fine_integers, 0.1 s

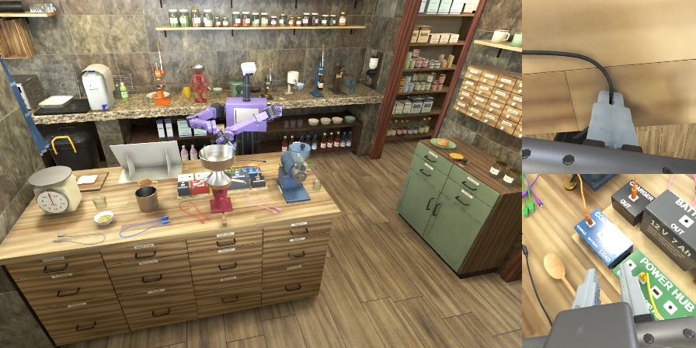R 636 -74 194, 22 64 -73, 95 -33 0, 27. L 405 -113 13, 0 0 -100, -5 -100 0, 3. Base. Camera 2428 117 1128, -85 0 -53, 0 100 1
63612,-7355,19404,-21069,-15053,-8274,2675,40474,-11298,1349,-31378,810,77,317,0,0,0

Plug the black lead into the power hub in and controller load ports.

63614,-7347,19405,-21070,-15055,-8274,2675,40474,-11297,1345,-31378,810,77,0,-5,-1,-5
